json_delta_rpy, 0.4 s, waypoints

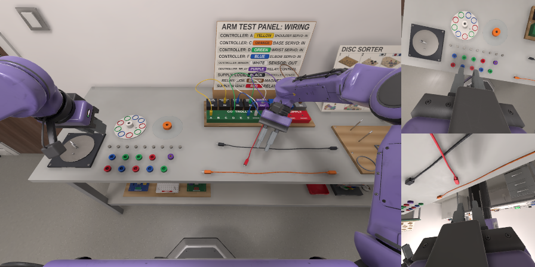R 457 -223 103, -63 36 -69, -47 -88 -3, 21. L 422 291 245, 37 0 -93, 0 -100 0, 21. Head 0 52. Camera 126 0 596, 62 0 -78, 0 -100 0

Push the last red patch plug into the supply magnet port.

{"right": {"position": {"x": 17.9, "y": 21.3, "z": -46.7}, "rotation": {"roll": 2.8, "pitch": 8.8, "yaw": -2.2}}, "left": {"position": {"x": 0.1, "y": 0.0, "z": -0.1}, "rotation": {"roll": 0.0, "pitch": 0.1, "yaw": 0.0}}}
